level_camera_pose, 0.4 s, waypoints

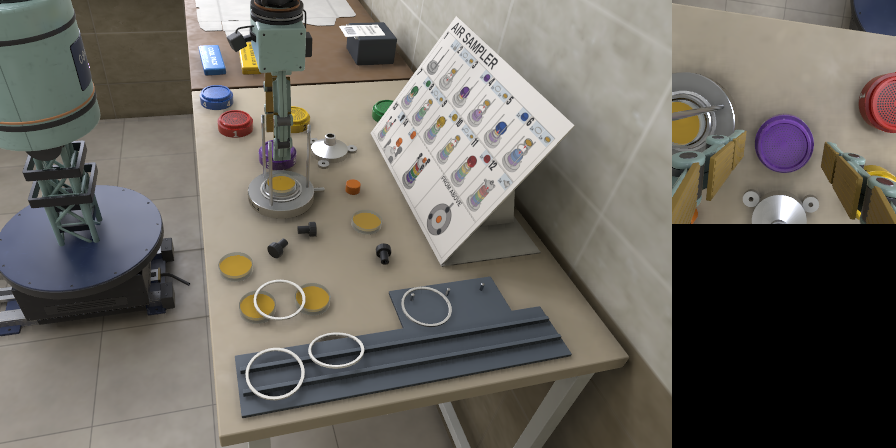R -80 573 906, 0 100 0, -24 0 97, 94. Base. Camera 632, 4 66 75, 100 -7 0
R480643477500600500476500597094 B500500500

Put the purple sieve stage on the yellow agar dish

R480651477500600500476500597094
